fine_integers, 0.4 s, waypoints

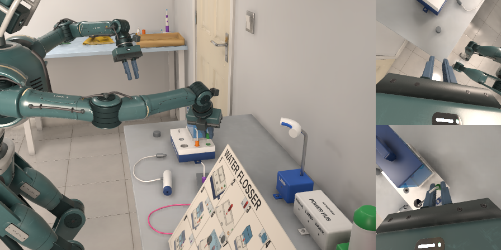R 681 -146 90, 24 41 -88, 86 -51 0, 13. L 462 222 209, 16 -42 -89, -93 -36 0, 21. Base. Camera 349 -1408 696, 19 90 -40, 98 -21 -1
68122,-14563,8967,-24605,-13995,-6237,1280,46163,22152,20882,23235,-15989,5526,2109,0,0,0

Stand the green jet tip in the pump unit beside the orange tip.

68073,-14790,8596,-24467,-14047,-6297,971,46163,22157,20876,23241,-15990,5501,2109,-4,-4,2
